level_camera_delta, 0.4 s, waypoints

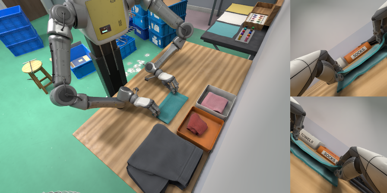R 18 771 490, 57 75 -34, 64 -67 -38, 0, tips 18 45 134, 26 59 136, 6 58 135, -11 53 132. L 141 769 653, 48 74 -46, -54 67 51, 0, tips 17 -41 136, 26 -56 136, 7 -57 136, -11 -52 131. Base. Camera 1601, -5 78 63, 100 7 0

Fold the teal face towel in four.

R500500500500500500514t498490500i499506499m501507501r500512500 L501500500500500500516t499505498i499488500m499491499r499487500 B500500500
